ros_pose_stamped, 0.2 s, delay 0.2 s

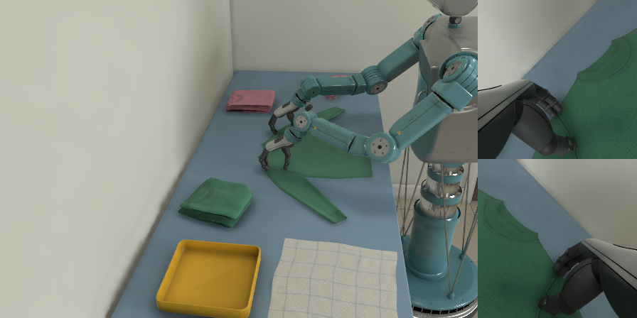R 624 -126 20, -1 0 -100, 100 1 -1, 49, tips 15 15 124, 21 79 125, 4 78 125. L 620 144 20, -1 1 -100, -100 -1 1, 49, tips 15 -15 124, 21 -79 125, 4 -79 125. Base. Camera 441 1649 966, 18 -84 -52, -98 -18 -4
right_pose: {position: {x: 0.6240, y: -0.1263, z: 0.0202}, orientation: {x: -0.704, y: -0.710, z: 0.002, w: 0.001}}
right_gripper: {position: 0.0488}
right_thumb: {thumb_x: 0.0151, thumb_y: 0.0147, thumb_z: 0.1244}
right_index: {index_x: 0.0211, index_y: 0.0786, index_z: 0.1252}
right_middle: {middle_x: 0.0042, middle_y: 0.0785, middle_z: 0.1252}
left_pose: {position: {x: 0.6200, y: 0.1438, z: 0.0198}, orientation: {x: 0.710, y: -0.704, z: -0.004, w: 0.000}}
left_gripper: {position: 0.0489}
left_thumb: {thumb_x: 0.0152, thumb_y: -0.0148, thumb_z: 0.1244}
left_index: {index_x: 0.0211, index_y: -0.0788, index_z: 0.1255}
left_middle: {middle_x: 0.0043, middle_y: -0.0787, middle_z: 0.1252}
base: {forward: 0.0000, left: 0.0000, turn_left: 0.000}

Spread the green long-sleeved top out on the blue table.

right_pose: {position: {x: 0.6228, y: -0.1255, z: 0.0145}, orientation: {x: -0.704, y: -0.710, z: 0.002, w: 0.001}}
right_gripper: {position: 0.0487}
right_thumb: {thumb_x: 0.0151, thumb_y: 0.0157, thumb_z: 0.1244}
right_index: {index_x: 0.0210, index_y: 0.0783, index_z: 0.1256}
right_middle: {middle_x: 0.0042, middle_y: 0.0784, middle_z: 0.1252}
left_pose: {position: {x: 0.6196, y: 0.1434, z: 0.0140}, orientation: {x: 0.710, y: -0.704, z: -0.004, w: 0.001}}
left_thumb: {thumb_x: 0.0154, thumb_y: -0.0145, thumb_z: 0.1244}
left_index: {index_x: 0.0210, index_y: -0.0784, index_z: 0.1256}
left_middle: {middle_x: 0.0043, middle_y: -0.0786, middle_z: 0.1252}
base: {forward: -0.0001, left: -0.0002, turn_left: 0.000}
